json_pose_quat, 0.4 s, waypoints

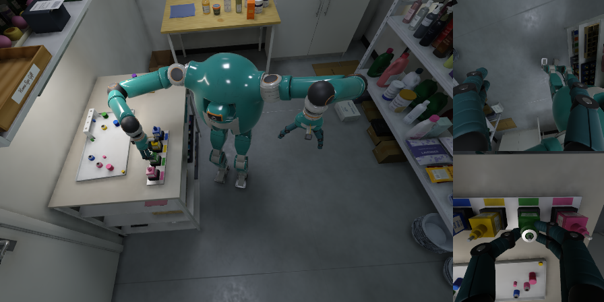R 406 -299 957, 0 1 -100, 93 38 1, 19, tips 0 -19 144, 12 17 146, -12 18 146. L 309 388 1193, 0 0 -100, 0 -100 0, 126, tips 0 75 145, 12 -74 147, -12 -74 147. Base. Camera 818 278 1874, -49 -19 -85, -28 96 -5
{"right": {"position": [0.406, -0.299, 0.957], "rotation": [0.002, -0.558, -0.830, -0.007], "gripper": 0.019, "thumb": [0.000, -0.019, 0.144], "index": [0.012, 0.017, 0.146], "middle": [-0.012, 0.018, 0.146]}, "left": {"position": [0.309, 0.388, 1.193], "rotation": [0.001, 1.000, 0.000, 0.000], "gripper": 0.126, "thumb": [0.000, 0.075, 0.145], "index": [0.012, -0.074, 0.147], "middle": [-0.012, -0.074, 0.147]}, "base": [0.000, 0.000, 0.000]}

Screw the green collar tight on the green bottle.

{"right": {"position": [0.406, -0.298, 0.957], "rotation": [0.005, -0.674, -0.739, -0.004], "gripper": 0.004, "thumb": [0.000, 0.011, 0.128], "index": [0.012, -0.006, 0.135], "middle": [-0.012, -0.008, 0.134]}, "left": {"position": [0.308, 0.388, 1.193]}}
